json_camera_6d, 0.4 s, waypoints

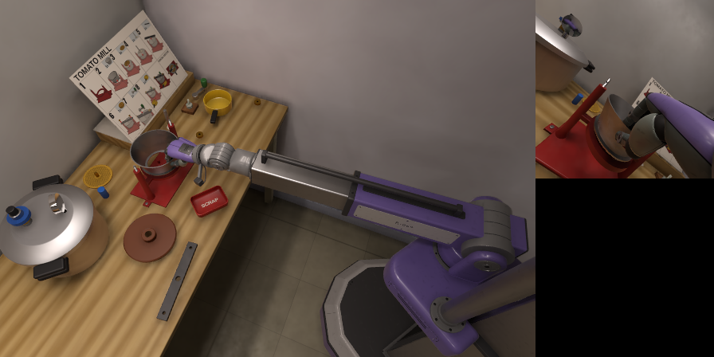R -320 -55 1121, -46 29 84, -80 -54 -25, 0, tips 17 42 121, 20 54 121, 4 51 122, -12 53 118, -27 56 107. Base. Camera 1069, 2 -54 -84
{"arm": {"position": [-0.320, -0.055, 1.121], "rotation": [-0.381, 0.788, -0.484, -0.801, -0.542, -0.253], "gripper": 0.000, "thumb": [0.017, 0.042, 0.121], "index": [0.020, 0.054, 0.121], "middle": [0.004, 0.051, 0.122], "ring": [-0.012, 0.053, 0.118], "little": [-0.027, 0.056, 0.107]}, "base": [0.000, 0.000, 0.000]}

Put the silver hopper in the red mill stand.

{"arm": {"position": [-0.320, -0.049, 1.129], "rotation": [-0.381, 0.789, -0.482, -0.799, -0.543, -0.258], "gripper": 0.001, "thumb": [0.014, 0.078, 0.097], "index": [0.019, 0.029, 0.108], "middle": [0.005, 0.036, 0.113], "ring": [-0.012, 0.052, 0.117], "little": [-0.027, 0.055, 0.108]}, "base": [0.000, 0.000, 0.000]}
